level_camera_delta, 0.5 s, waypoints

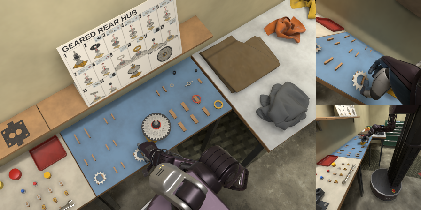R -72 1397 377, -21 98 -3, -50 -8 86, 10, tips 14 24 90, 15 55 91, 5 37 63, -8 34 56, -18 33 50. Base. Camera 2256, -1 92 40, 100 1 0

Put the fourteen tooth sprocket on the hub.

R499531496496527504501t500500500i500500500m500500500r500499500l499500500 B500501500
